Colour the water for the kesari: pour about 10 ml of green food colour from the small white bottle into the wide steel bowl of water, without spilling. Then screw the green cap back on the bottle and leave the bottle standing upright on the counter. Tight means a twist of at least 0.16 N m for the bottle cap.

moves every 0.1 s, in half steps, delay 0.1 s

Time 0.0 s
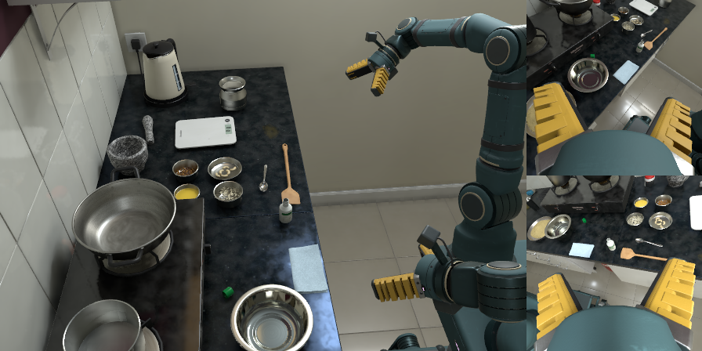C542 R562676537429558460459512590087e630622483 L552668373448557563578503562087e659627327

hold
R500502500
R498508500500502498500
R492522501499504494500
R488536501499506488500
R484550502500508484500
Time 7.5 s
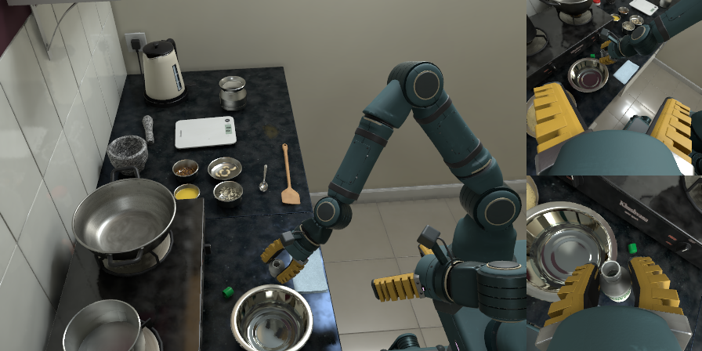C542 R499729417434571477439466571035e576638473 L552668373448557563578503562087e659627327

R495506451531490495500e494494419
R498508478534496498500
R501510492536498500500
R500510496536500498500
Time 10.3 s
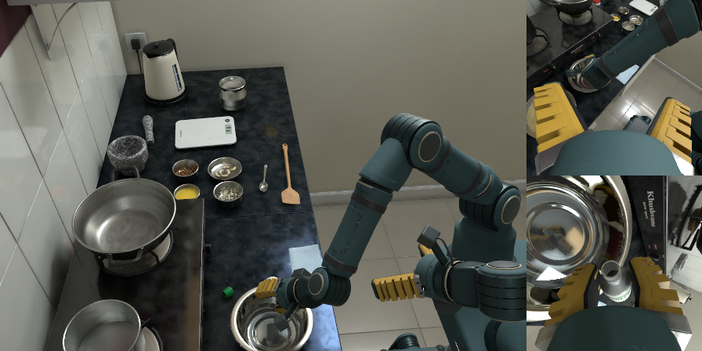C542 R496738405440571536430431520035e567646434 L552668373448557563578503562087e659627327

R500508498516500500500
R502508498514500499500
R500506500512500499500
R500506500512500499500
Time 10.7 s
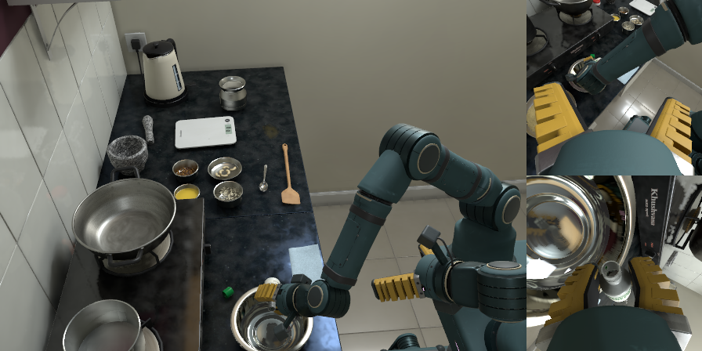C542 R496739404440567544430430511035e566649429 L552668373448557563578503562087e659627327

R500504500510500499500
R500504498510500501500
R500504498510500501500
R500504500508500499500
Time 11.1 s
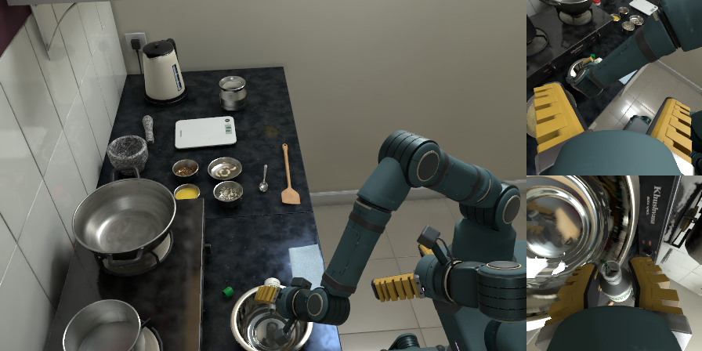C542 R496740404441563549430429506035e565651426 L552668373448557563578503562087e659627327

R500502500506500499500
R500502500506500501500
R500500500506500501500
R500500500
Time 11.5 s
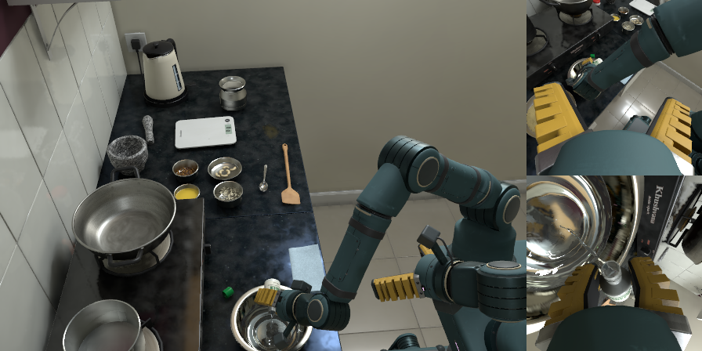C542 R496741404441561553429429502035e565652424 L552668373448557563578503562087e659627327

R500500500502500500500
hold
hold
hold
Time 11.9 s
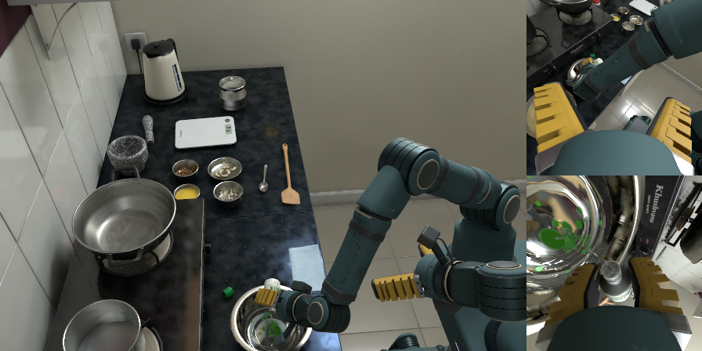C542 R496741404441560554430429501035e565653423 L552668373448557563578503562087e659627327

hold
hold
hold
hold
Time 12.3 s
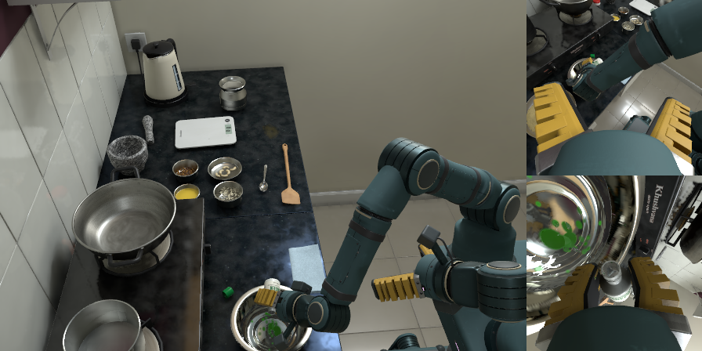C542 R496741404440560554430429501035e565653423 L552668373448557563578503562087e659627327

hold
hold
hold
hold
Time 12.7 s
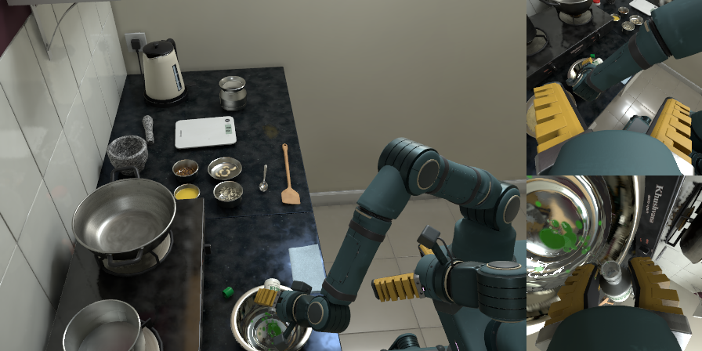C542 R496741404440560554430429501035e565653423 L552668373448557563578503562087e659627327

hold
hold
hold
R500498500498500500500
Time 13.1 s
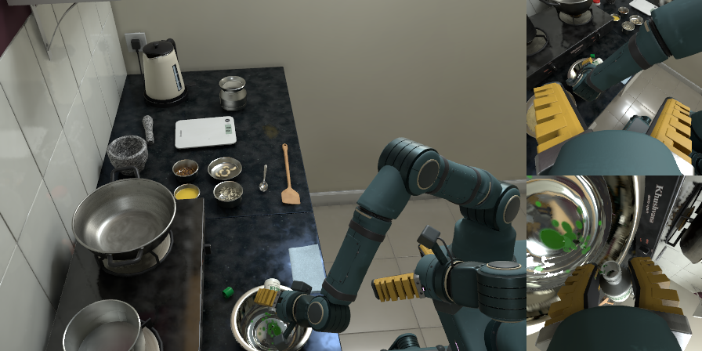C542 R496741404440560554430429501035e565653423 L552668373448557563578503562087e659627327

R500494502486500501500
R500488502474500499500
R502484504466500500500
R502484504462500502500
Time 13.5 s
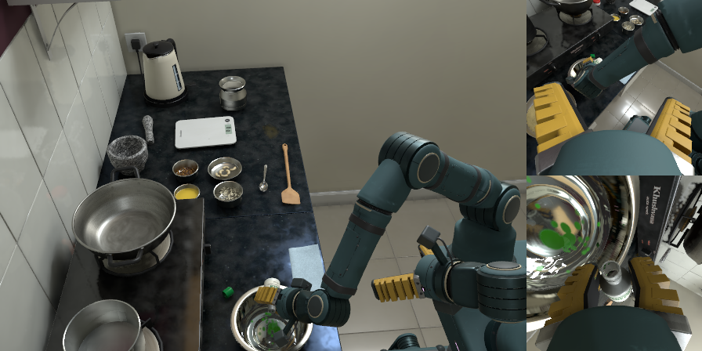C542 R496740404440564548430429507035e565650427 L552668373448557563578503562087e659627327

R500484504462500502500
R499484506462500500500
R499484506462500500500
R499482506462498502500 L498504502500500500479
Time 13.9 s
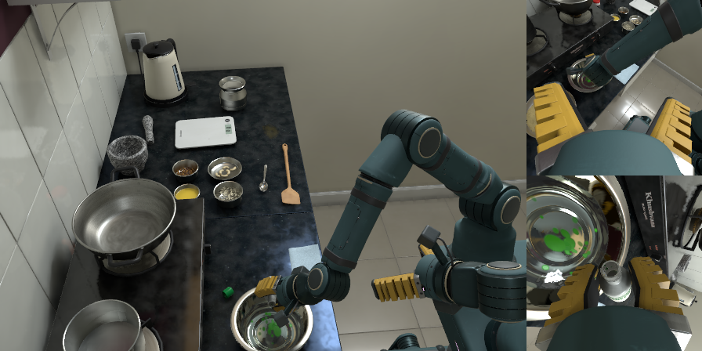C542 R496736405440574529430433527035e568644438 L552668373448557563578503562087e659627327

R501484506462498502500 L493520507506506503500
R501484506462500500500 L485542512514512505500
R499486506462500500500 L476560518519516506500
R497488506462500502500 L472574521521518506500
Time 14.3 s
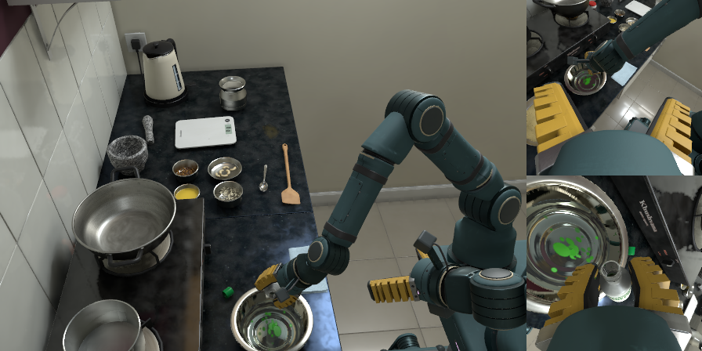C542 R496733406439579507431442544035e571639449 L550672374449554568581502559087e655626326

R501488508462500502500 L469582523523520508500
R507488509462500500500 L469582523525522511500
R520484516462500500500 L467584523527522511500
R536486524462498500500 L465582522527520513500
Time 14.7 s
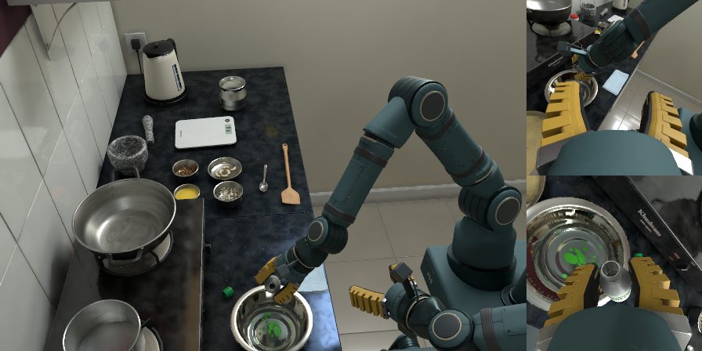C542 R497730408438577485431456558035e574637458 L544689379458539582589498546067e634623329

R551486530462498500500 L467582525525520513500
R557486530464498500500e531504602 L469580525525520511500
R555484528466498500500e532508594 L471574523523520508500
R556484526468498501500e534514594 L474574521523520508500
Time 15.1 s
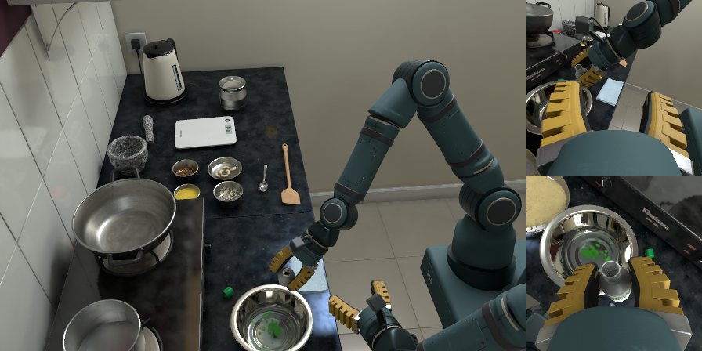C542 R506727413438570465431473567035e580636475 L537706384469519593595498532067e602628338

R551484528468500501500e534520592 L475570530519518508500
R549486529468500503500e535526590 L475566544515514506500
R548486525468498503500e535532586 L478560554514510505500
R542486521472498501500 L483552565508506503500
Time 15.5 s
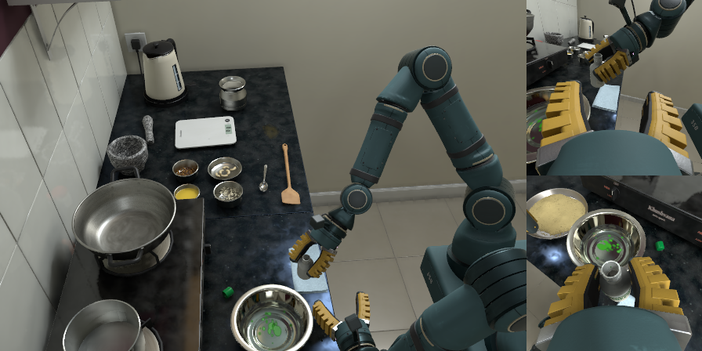C542 R517724419438560450431488571035e588639494 L532721391481504598598499519067e577642344

R534488518476498501500 L486546571504502500500
R517492512486500501500 L489532563
L493522548500500500500
L495512524
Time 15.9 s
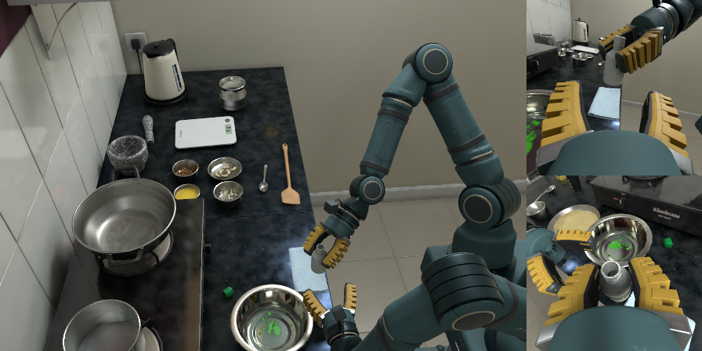C542 R525721423438551440430500572035e594646507 L529730404484500599599500516067e566652350

hold
R500500500
hold
hold
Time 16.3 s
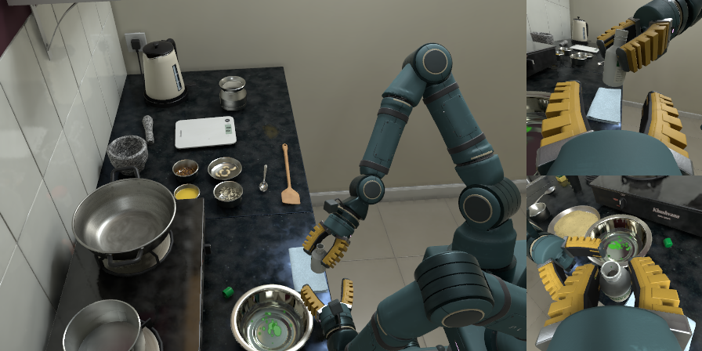C542 R525721423438551440430500572035e594646507 L528732408484500599599500516067e565653352

hold
hold
L500500498
hold
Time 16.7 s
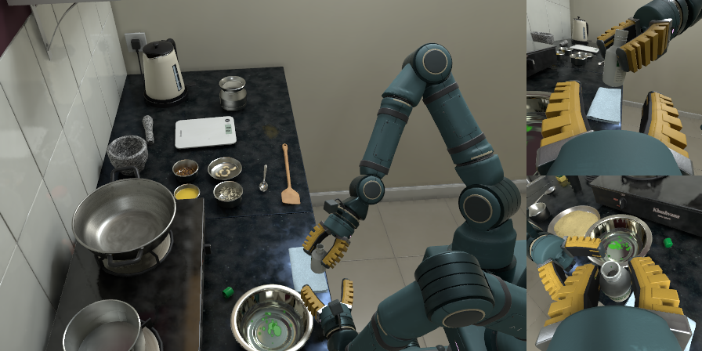C542 R524721423438551440430500572035e594646507 L528732407484500599599500516067e565653352

hold
hold
L495498524
L491498547
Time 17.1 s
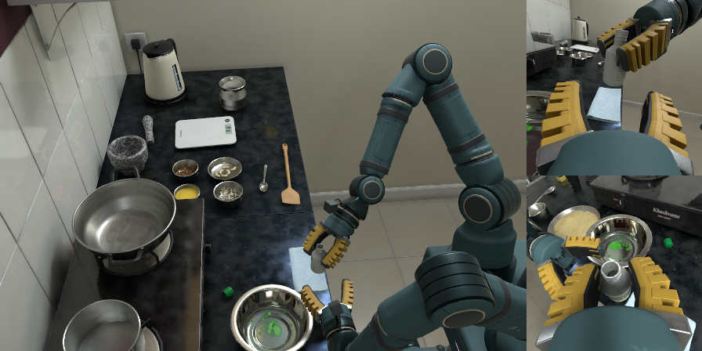C542 R524721423438551440430500572035e594646507 L528732407484500599599500516067e565653352

L490500561e494504538
L490500559e494504540
L491500549
L494500536
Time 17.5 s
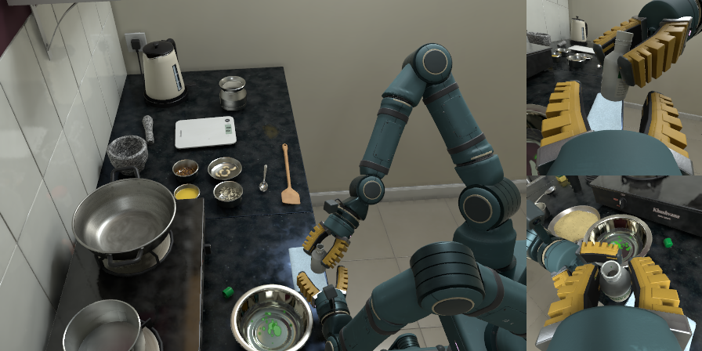C542 R524721423438551440430500572035e594646507 L526732418484500599599500516067e564654358

L498500520
hold
hold
L500500498500500500460
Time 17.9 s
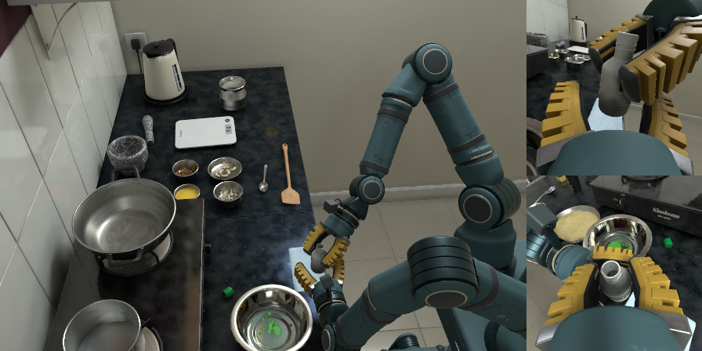C542 R524721423438551440430500572035e594646507 L525732423484500599599500516067e564654361

L500502500500500500460
L500500500500500500460
L500500500
hold
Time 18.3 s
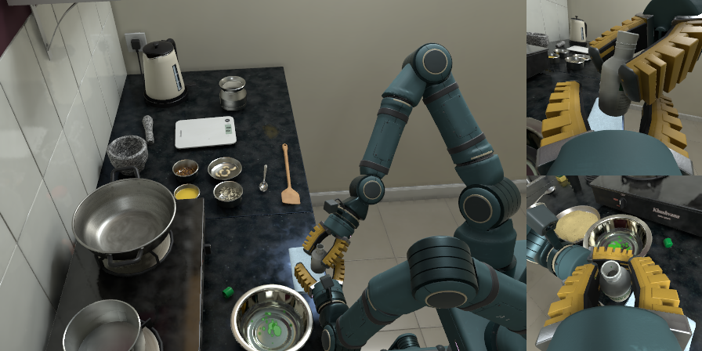C542 R524721423438551440430500572035e594646507 L525732423484500599599500516067e563654361

L500500500500500500460
L500500500500500500465
hold
hold
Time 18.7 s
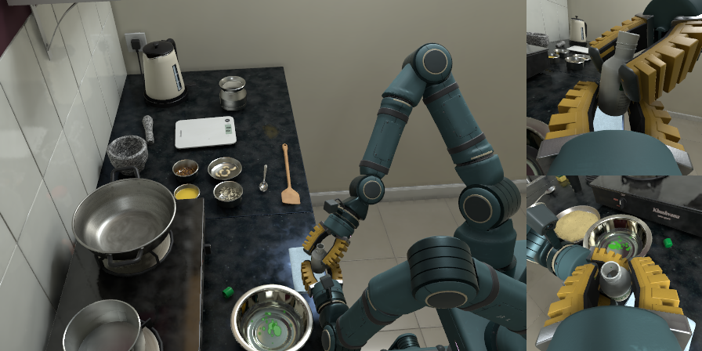C542 R524721423438551440430500572035e594646507 L525732423484500599599500516036e564654361

hold
hold
hold
hold
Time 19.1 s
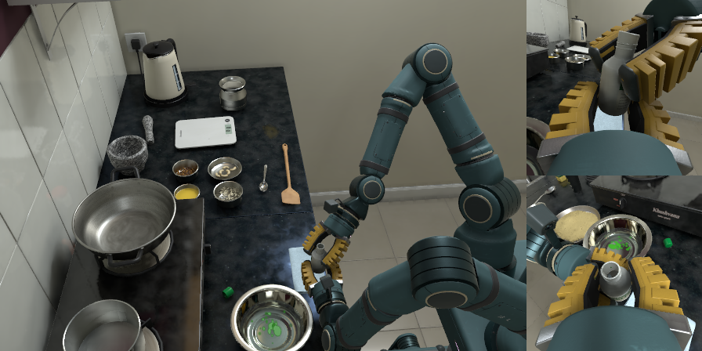C542 R524721423438551440430500572035e594646507 L525732423484500599599500516035e563654361

hold
hold
L500500502
hold
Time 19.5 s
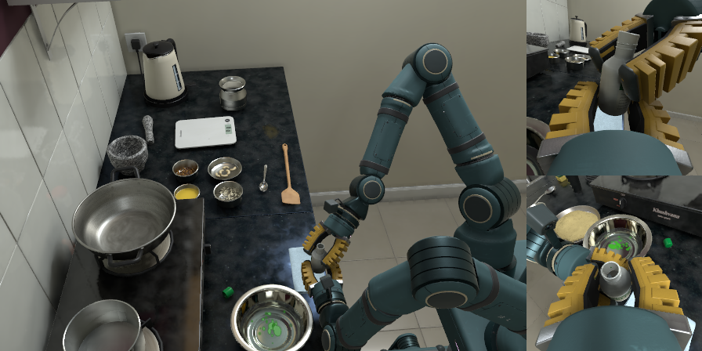C542 R524721423438551440430500572035e594646507 L525732423484500599599500516035e563654361

hold
R500500498500500500523 L500500502
hold
hold
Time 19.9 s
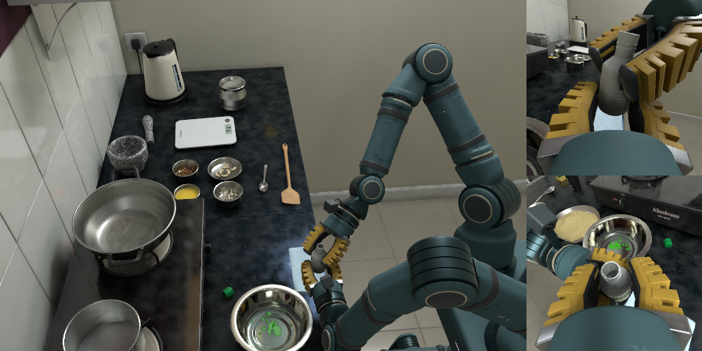C542 R524721423438551440430500572035e594646507 L525732423484500599599500516035e563654361

hold
R500500500
hold
R509494509 L500500500
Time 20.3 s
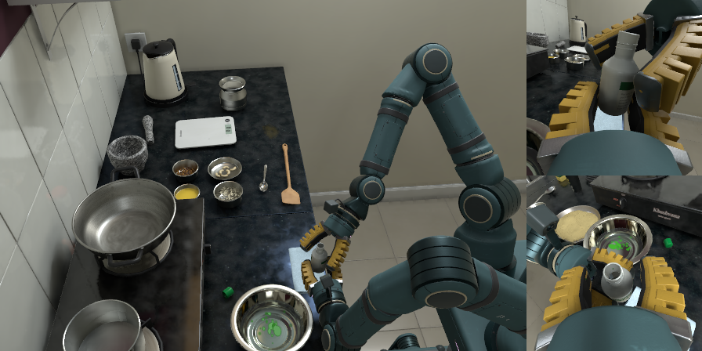C542 R525721423438551440430500572058e594646507 L525732423484500599599500516035e563654361

R526480525
R536468540500500500490
R535464548
R527464549
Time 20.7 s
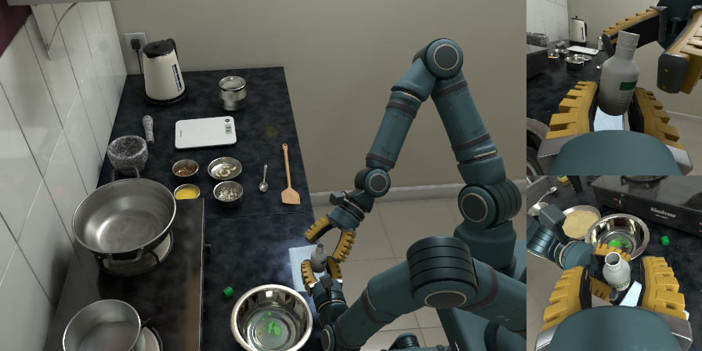C542 R529717428438551440430500572058e603643510 L525732423484500599599500516035e563654361

R493470552
R446476553502500498500
R412482553502500496500
R402488550502500496500
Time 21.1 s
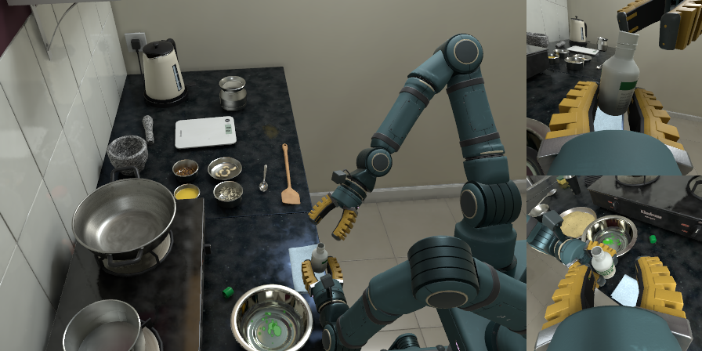C542 R527711438438552441430499572050e613644515 L525732423484500599599500516035e563654361

R403496542502500496500
R404506532502502496500e436528501
R411530509502502498500
R419556483502502498500
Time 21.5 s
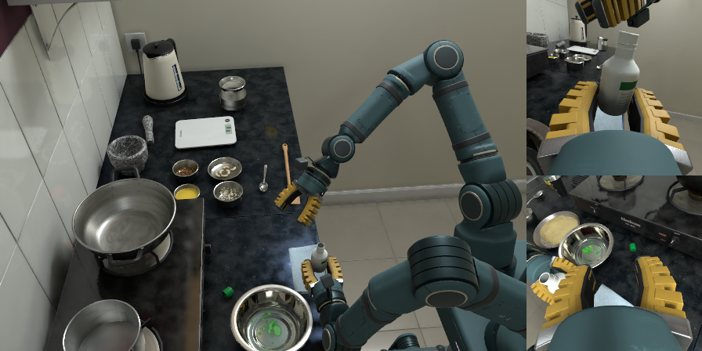C542 R507710447440554441430501572050e603650516 L525732423484500599599500516035e563654361

R429572464
R436574459502502500500
R436576459504502498500
R436576459
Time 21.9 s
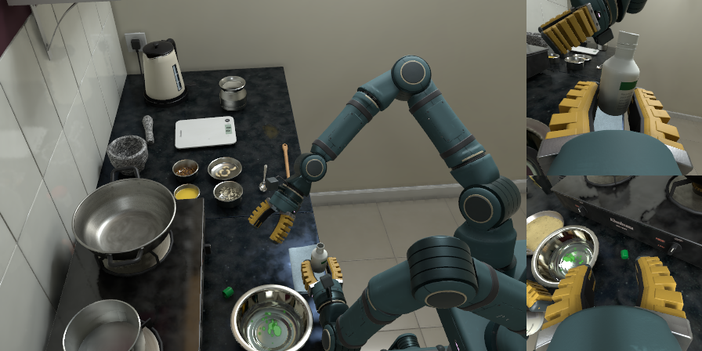C542 R491724442440556442431501572050e583658512 L525732423484500599599500516035e563654361

R442576462
R449582464
R463574472
R474566477
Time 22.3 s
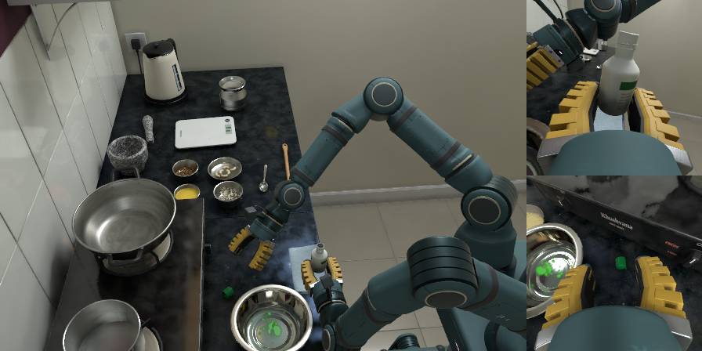C542 R479740434441557443431500572050e567669504 L525732423484500599599500516035e563654361

R487542487
R496518496
hold
hold
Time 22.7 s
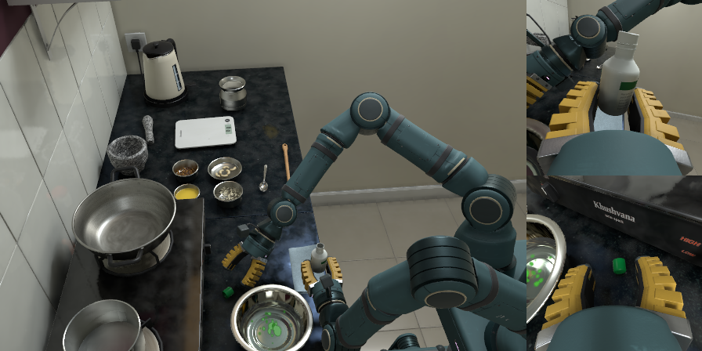C542 R475749431440557443431500572050e561676501 L525732423484500599599500516035e563654361

R488516495
R475532489500502498500
R472542483
R474540479500502500500
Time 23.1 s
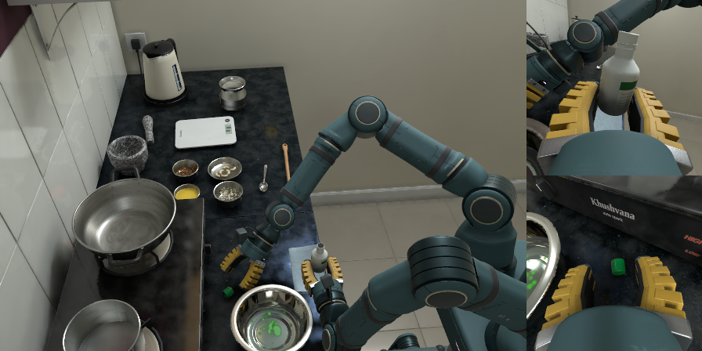C542 R473753430440557444432500573050e559679500 L525732423484500599599500516035e563654361

R482534482
R487524489
R492512495
hold
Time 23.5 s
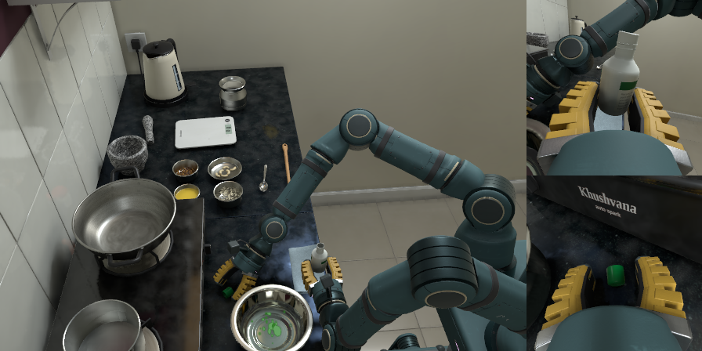C542 R469760426440557444432500573050e554685496 L525732423484500599599500516035e563654361

hold
R500500500500500500467
hold
hold
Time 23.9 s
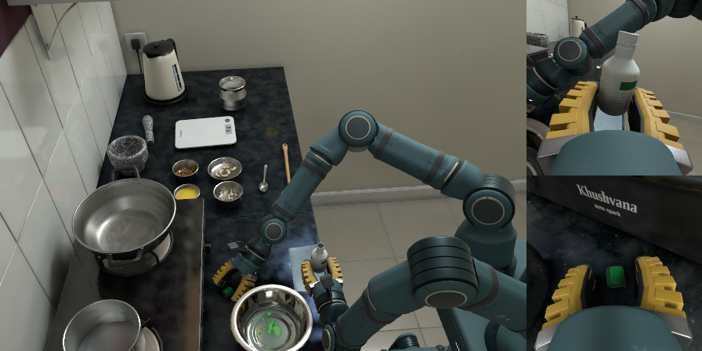C542 R468760426440557444432500573050e554686496 L525732423484500599599500516035e563654361

hold
hold
R500498500500500500492
hold
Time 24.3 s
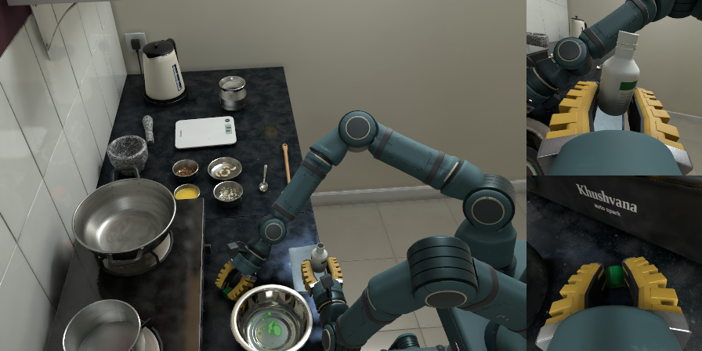C542 R468760426440557444432500573022e554686496 L525732423484500599599500516035e563654361

hold
R500500498500500500496
hold
hold
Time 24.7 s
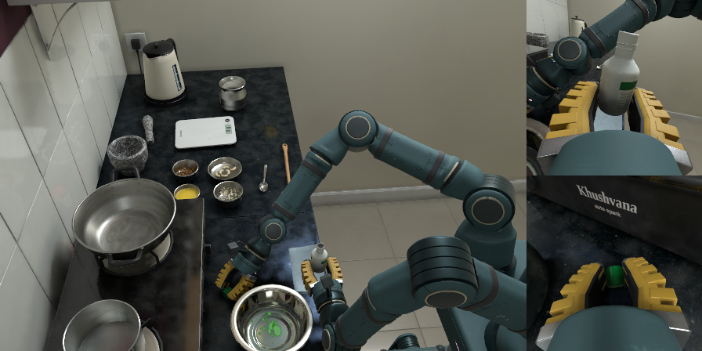C542 R468760426440557444432500573022e554686496 L525732423484500599599500516035e563654361

hold
hold
R500502502500500500504
hold
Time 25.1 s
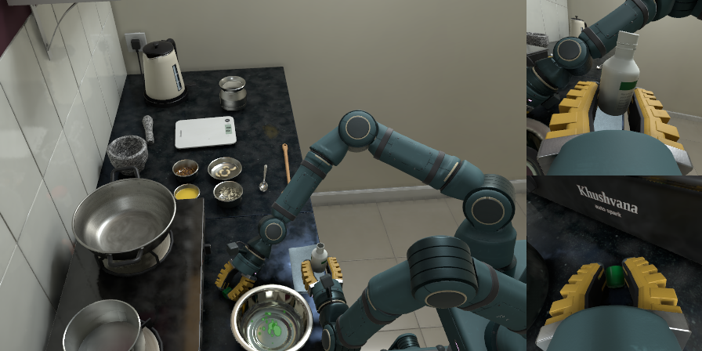C542 R468760426440557444432500573022e554686496 L525732423484500599599500516035e563654361

R500500500
hold
hold
hold
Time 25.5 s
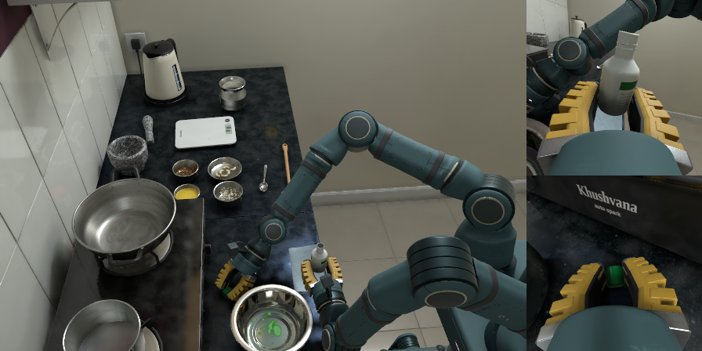C542 R468760426440557444432500573022e554686496 L525732423484500599599500516035e563654361

R504472500506498505500
R508444501511494507500
R514420499519490512500
R516418500523488514500
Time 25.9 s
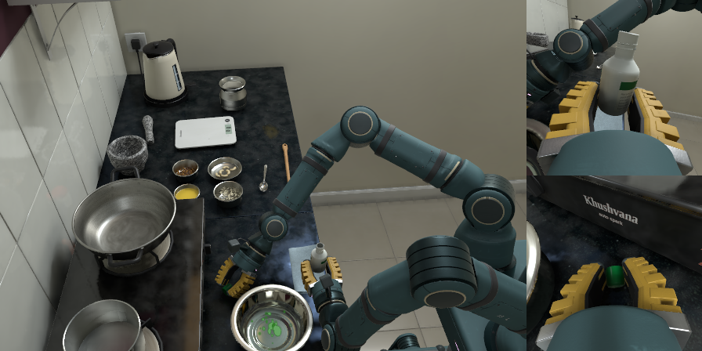C542 R469754426439558445431495572022e556680495 L525732423484500599599500516035e563654361

R516426498527486515500
R516442498529484515500
R516448500531482515500
R516450500531482515500
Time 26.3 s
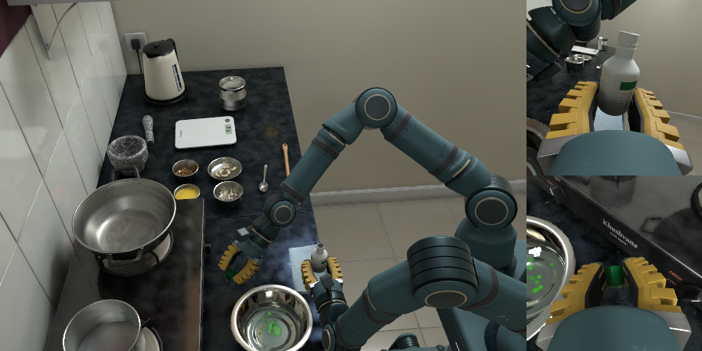C542 R473739426438561450426475562022e561662489 L525732423484500599599500516035e563654361

R516450500531482515500
R514452499529484515500
R514454499531482515500
R516458498531482515500
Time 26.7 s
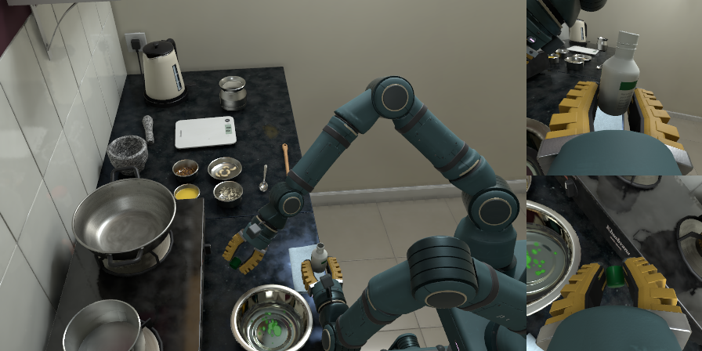C542 R476729426437564456423455545022e567650482 L525732423484500599599500516035e563654361

R518462498531482513500
R518466500531480511500
R516466500531480511500
R516466500529482509500e528474485
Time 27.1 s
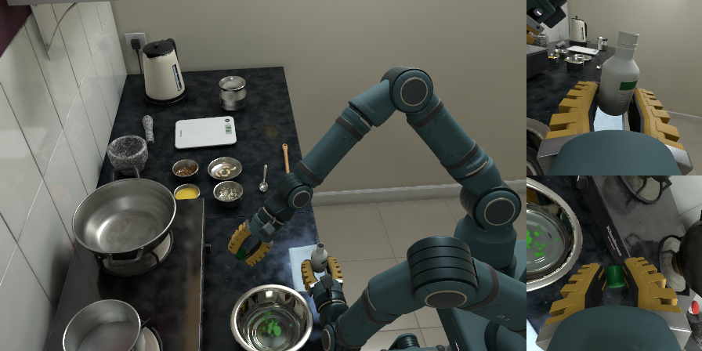C542 R480721426436567461424439521022e574641476 L525732423484500599599500516035e563654361

R518466498529480509500e528474487
R518468500531480511500e528476485
R516466500531480511500e528474483
R518468500531480509500
